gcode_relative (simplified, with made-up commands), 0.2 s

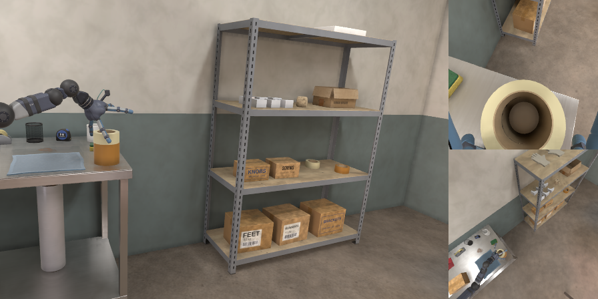R 438 -510 1032, 49 -57 -65, -84 -11 -54, 150, tips 0 -112 128, 114 0 129, 0 114 129, -113 0 129. Base. Camera -1124 -840 1326, 96 -11 -24, -10 -99 7

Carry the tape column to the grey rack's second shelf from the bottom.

G91 G1 X-11.0 Y12.6 Z0.6 A-3.0 B0.1 C1.5 S150.1
M100 (index) -2.0 0.0 1.6
M100 (middle) 0.0 -5.1 3.9
M100 (ring) 2.9 -0.4 2.2
